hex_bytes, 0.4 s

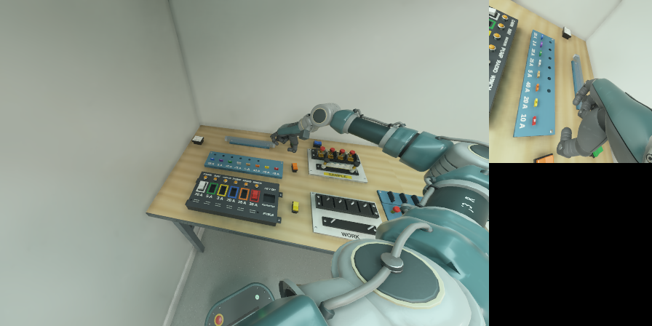R 161 484 503, -1 100 -1, -80 0 61, 27, tips 16 18 107, 16 75 108, 7 44 74, -10 40 66, -22 39 60. Base. Camera 608, 0 75 66, 100 0 0

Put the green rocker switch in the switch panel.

50585191E7F97F2BA6B83800800800800800800800800800800800800800800800800800800
